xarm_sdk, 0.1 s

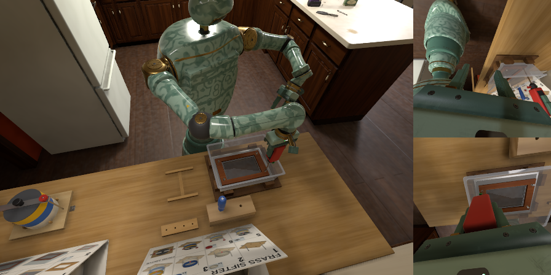R 530 -11 198, -1 -1 -100, -32 -95 1, 42. L 340 249 136, -2 -55 -83, 87 -42 26, 57. Base. Camera 721 -485 854, -50 36 -78, 61 79 -2
right.set_servo_cartesian([530.3, -11.0, 198.2, 179.4, 0.2, -18.7])
right.set_gripper_position(323)
left.set_servo_cartesian([340.0, 248.9, 135.8, 162.7, 29.2, 55.4])
left.set_gripper_position(440)
base.move(0.0, 0.0, 0.0)

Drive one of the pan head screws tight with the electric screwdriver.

right.set_servo_cartesian([530.7, -10.9, 190.0, 179.7, 0.3, -18.7])
right.set_gripper_position(244)
left.set_servo_cartesian([341.0, 249.0, 135.6, 162.7, 29.3, 55.5])
base.move(0.0, 0.1, 0.0)
